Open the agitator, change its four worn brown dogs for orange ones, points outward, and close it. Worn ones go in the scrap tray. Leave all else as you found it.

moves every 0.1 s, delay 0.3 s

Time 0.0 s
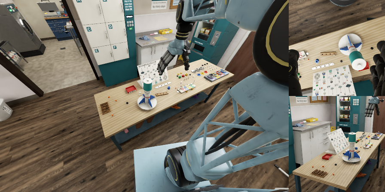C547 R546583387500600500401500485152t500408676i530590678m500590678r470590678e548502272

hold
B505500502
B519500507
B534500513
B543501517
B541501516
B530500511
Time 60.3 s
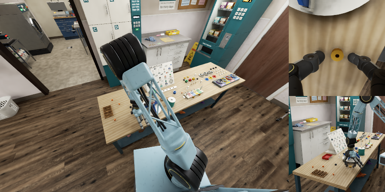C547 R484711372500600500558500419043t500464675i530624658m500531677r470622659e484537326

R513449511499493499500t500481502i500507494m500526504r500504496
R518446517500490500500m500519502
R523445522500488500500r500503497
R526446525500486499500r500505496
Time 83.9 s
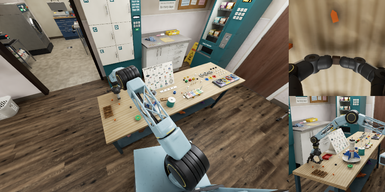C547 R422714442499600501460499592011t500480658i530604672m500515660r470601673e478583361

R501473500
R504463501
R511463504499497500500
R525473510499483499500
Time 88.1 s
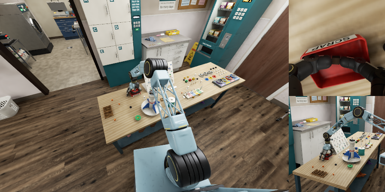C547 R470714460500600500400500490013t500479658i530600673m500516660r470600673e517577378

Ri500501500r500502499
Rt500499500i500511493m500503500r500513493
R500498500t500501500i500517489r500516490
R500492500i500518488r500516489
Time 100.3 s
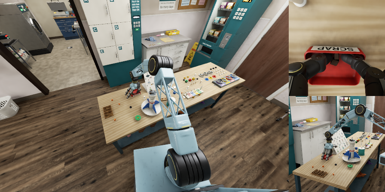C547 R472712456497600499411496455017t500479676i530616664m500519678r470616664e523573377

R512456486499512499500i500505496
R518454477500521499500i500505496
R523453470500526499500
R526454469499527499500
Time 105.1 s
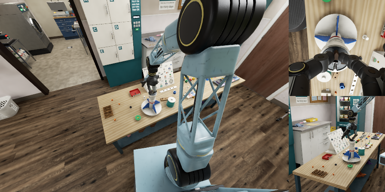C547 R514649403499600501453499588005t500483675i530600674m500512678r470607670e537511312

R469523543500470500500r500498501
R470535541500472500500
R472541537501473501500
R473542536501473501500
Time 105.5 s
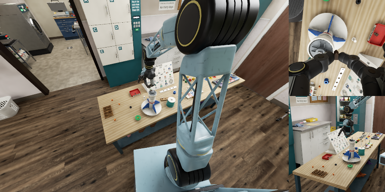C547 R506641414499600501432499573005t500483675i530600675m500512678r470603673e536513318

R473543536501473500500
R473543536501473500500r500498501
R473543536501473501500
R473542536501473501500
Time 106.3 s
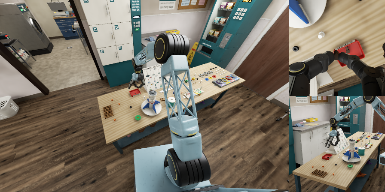C547 R482675445499600499400499501005t500483675i530600675m500512678r470600674e528544358

R481531524502482500500
R488522514501489501500
R495511507501495501500
R498505503501498500500
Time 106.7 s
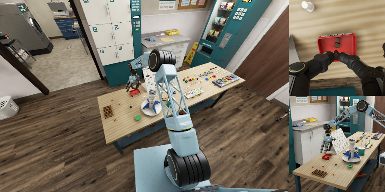C547 R471692460499600498406498465005t500483675i530600675m500512678r470600675e523566373

hold
hold
R501500500
hold
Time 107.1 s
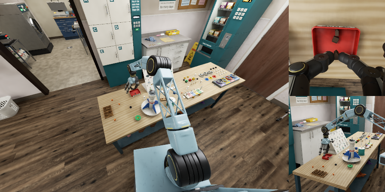C547 R467698464499600499411498455005t500483675i530600675m500512678r470600675e521574377

R501501499
R503508494500500501500
R506516489
R507522489500500501500
R505523492499500501500t500505498m500491496r500499500
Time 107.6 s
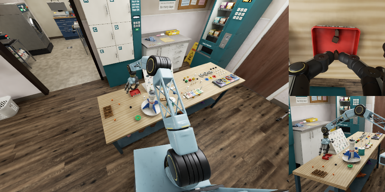C547 R468698464499600499411498455005t500483675i530600675m500512678r470600675e521574377

R503523496t500502500m500497499
R501520498t500499500m500501500r500501500
R500511499r500501500
Rt500499500m500501500
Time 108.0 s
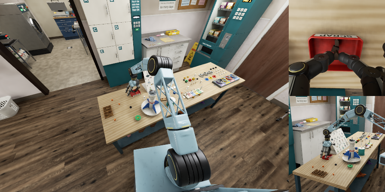C547 R470706460497600499411497455005t500483675i530600675m500512678r470599675e523574378

Rt500498500
Rt500496500m500503500
Rt500494501m500504500
Rt500494501m500505500
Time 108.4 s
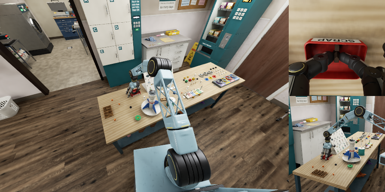C547 R470711460497600498411497455007t500483675i530600675m500514678r470600675e522577379

hold
Rm500501500
Rt500499500m500499500
R500498500
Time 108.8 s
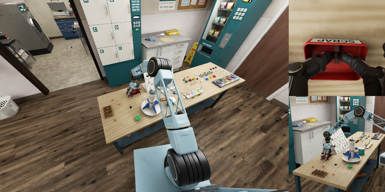C547 R470712459497600498411497455014t500479675i530600675m500517678r470600675e523577379

R500491500
R500480500t500501500i500508495m500501500r500508495
R501470499i500514491m500502500r500513492
R504463496500503500500t500502500i500515490r500514491e502474487
R508462491500513500500i500514490r500513490
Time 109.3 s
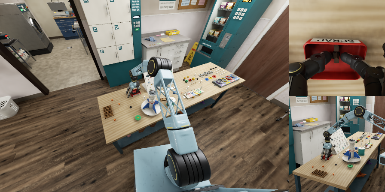C547 R470711459497600498411496455017t500477676i530600675m500518678r470600675e523576379

R513464485500528500500i500512491r500511492
R519467480500540499500i500509493r500510492
R522468476499545499500
R523468474499546499500i500502498r500503497
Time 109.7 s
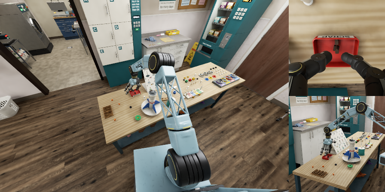C547 R472696458497600499407497462018t500478675i530615665m500519678r470614666e524566373

R524468474499546499500r500501499
R524468474499546499500i500502498r500501499
R523468474499546499500r500504497
R523469474499546499500r500503497
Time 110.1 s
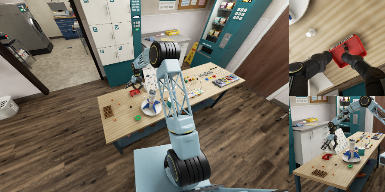C547 R480683448497600501403497524017t500479675i530623658m500520678r470624658e523548361

R523468475499546499500
R524468475499546499500
R524468474499546500500
R523469474499546500500
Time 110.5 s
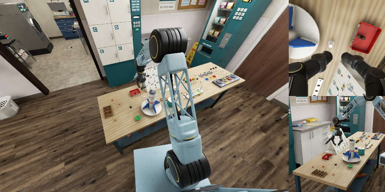C547 R491669437499600502440498580017t500479675i530623659m500520678r470624657e522533346

R522470475499545500500
R522470475499545500500
R524470475499546499500
R524472475499545499500
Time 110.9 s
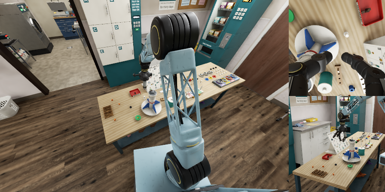C547 R501656426499600502505498600017t500479675i530623659m500520678r470625656e522522331

R522478476499542500500
R517487481499534500500
R510501489499521499500
R505511496499509499500
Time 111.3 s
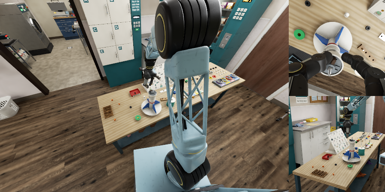C547 R511643416500600502566499575017t500479675i530623659m500520678r470625656e523514316

R501510499499503499500
hold
hold
hold
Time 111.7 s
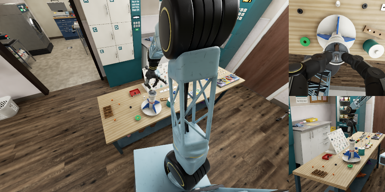C547 R516642410501600501588499547017t500479675i530623659m500520678r470625656e524512311

hold
R501500500
hold
hold
hold
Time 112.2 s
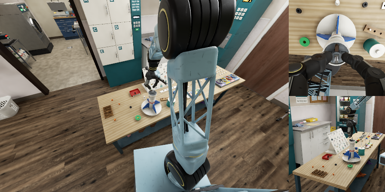C547 R516643410501600500588499547017t500479675i530623659m500520678r470625656e524512312

hold
R501508501
R501516501500499501500
R501519501
R501516501
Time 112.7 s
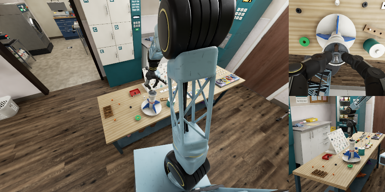C547 R516643410501600500588499547017t500479675i530623659m500520678r470625656e524512312

R501514500
R500513500t500501500i500502498m500498500
R500507500t500504500m500495500
hold
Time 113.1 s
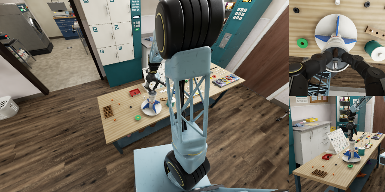C547 R517650410500600500588500548017t500479675i530623659m500520678r470625656e523514316

Rt500504500m500495500
Rt500504500m500495500
Rt500504500m500495500
Rt500501500m500498499r500499501
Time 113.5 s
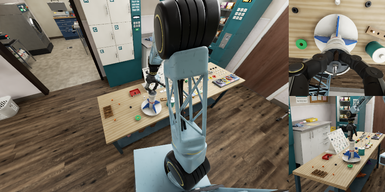C547 R517653410500600500588500548011t500481675i530622659m500515678r470625656e522515317

R500502500t500503499i500501499m500494497r500496503
Rt500506497i500497503m500490495r500493506
Ri500493506m500489495r500493506
Rt500507497i500491507m500489496r500492506
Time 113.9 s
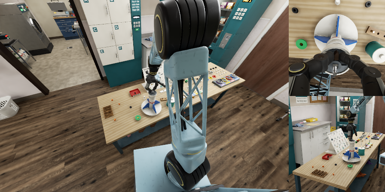C547 R517653410500600500588500548007t500483676i530622659m500513679r470625657e522515317

Ri500491507r500492506
Ri500493505r500492506
Rr500492505
Ri500497502r500492505
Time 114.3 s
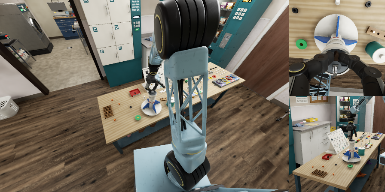C547 R516653410500600500588500548005t500483675i530614666m500512677r470616664e522515317

R500499500i500497502r500492505
R500487500r500492505
R500474500500499499500r500492504
R496466504501493499500
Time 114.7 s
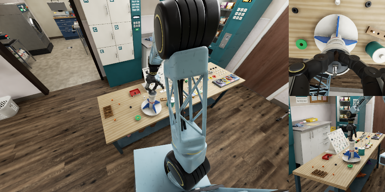C547 R516653410500600500588500548005t500483675i530609670m500512677r470606670e522515317

R491471510500484499500
R484492518500471499500r500497501
R480514524500460500500
R476528527500455500500
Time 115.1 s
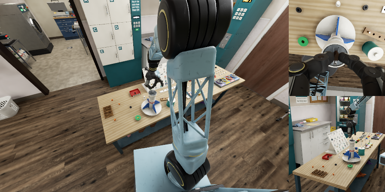C547 R515643412501600501584498554005t500483675i530607671m500512677r470597675e524513313

R476532528500454500500e491520536
R475533528500452500500
R474534529500451501500
R474535530501451501500
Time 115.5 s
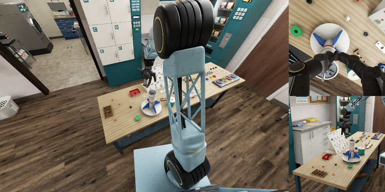C547 R508647420501600501548498587005t500483675i530607671m500512677r470595676e522517321

R474535530501451501500
R473534529501451500500
R474534529501451500500
R474534530501450501500
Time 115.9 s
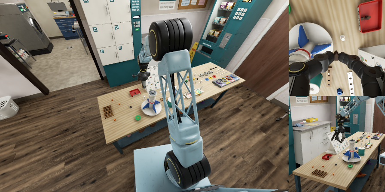C547 R495663434500600501470499596005t500483675i530607671m500512677r470595676e520527338

R474535530500450501500
R474535530500451501500
R473534529501452501500
R474533528501453501500
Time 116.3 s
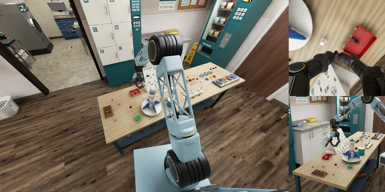C547 R484677446499600500414499551005t500483675i530607671m500512677r470595676e521541354

R476531527501455501500
R482526520501466500500
R489519512501478500500
R494510506501489501500
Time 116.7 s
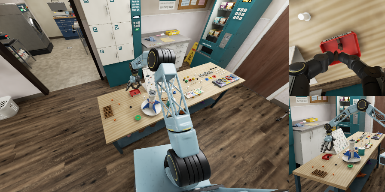C547 R473691458498600499401498483005t500483675i530607671m500512677r470595676e522560370

R498505503501496501500
hold
hold
R500500500
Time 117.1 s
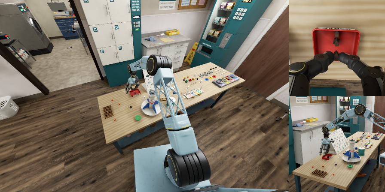C547 R469698463499600499410498456005t500483675i530607671m500512677r470595676e521572377

hold
R500501500
R497506505
R494514512499499501500
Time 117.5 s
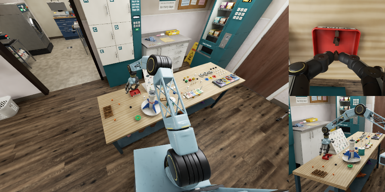C547 R468698463498600499411498455005t500483675i530607671m500512677r470595676e521572377

R493522513
R495525511t500505498m500492497
R497523505t500502499m500497499
R498520502t500499500m500501500
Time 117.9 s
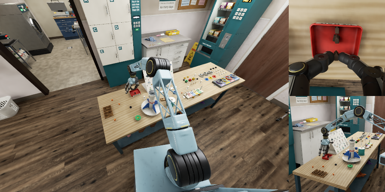C547 R467702467497600498411497455005t500483675i530607671m500512677r470595676e520577378

R500512500
Rt500499500
R501500500t500499500m500501500
Rt500497500m500502500
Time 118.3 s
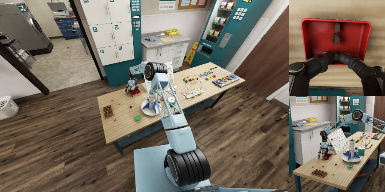C547 R465711469497600498411497455007t500483675i530607671m500513678r470595676e518586382

Rt500496500m500503500
hold
Rt500497500
R500499500500499501500t500498500
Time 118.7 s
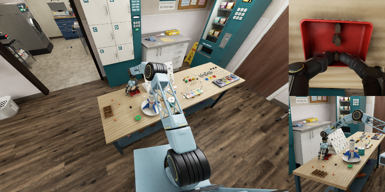C547 R466712469497600499411497455010t500481675i530607671m500515678r470595676e518586382

R500498500t500498500
R500487500t500499500i500503498m500501500r500505497
R499475499500499500500i500510493m500504500r500515492
R497466493500496500500t500497501i500514490m500506500r500517491
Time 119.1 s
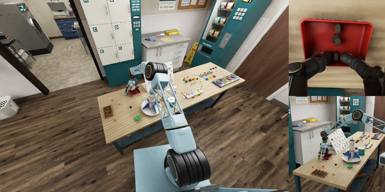C547 R466712469497600499411496454015t500478675i530607671m500517678r470595676e519586382

R494466484500491499500t500498501i500512490r500521487
R488477467500479499500i500509492r500516489
R481489451500467499500i500505496r500511491
R478498442500461499500i500505496
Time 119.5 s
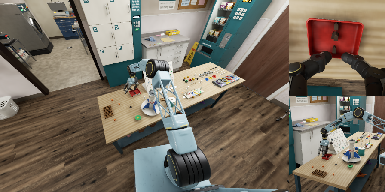C547 R465701467496600499413496450021t500476675i530616664m500521678r470610668e520580380

R476500440500460499500i500505496r500503497
R476500439500460500500i500504496r500503497
R477500440500460500500i500503497
R477500440500461499500i500503497
